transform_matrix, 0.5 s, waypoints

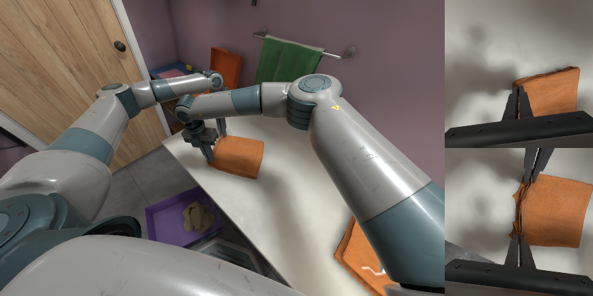R 479 195 34, 3 -22 -97, -3 -97 22, 4. L 637 185 35, -15 -22 -96, -3 -97 23, 4. Base. Head 18 50. Camera 129 26 569, 61 20 -77, 31 -95 0
right matrix: 0.999 -0.034 0.026 0.479 -0.027 -0.974 -0.224 0.195 0.033 0.223 -0.974 0.034; gripper: 0.004
left matrix: 0.988 -0.031 -0.150 0.637 -0.063 -0.974 -0.219 0.185 -0.139 0.226 -0.964 0.035; gripper: 0.004
base: 0.000 0.000 0.000
head: 0.312 0.874

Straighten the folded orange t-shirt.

right matrix: 0.999 -0.034 0.027 0.478 -0.028 -0.978 -0.206 0.203 0.033 0.205 -0.978 0.032; gripper: 0.026
left matrix: 0.983 -0.040 -0.179 0.638 -0.075 -0.979 -0.191 0.192 -0.168 0.201 -0.965 0.033; gripper: 0.026
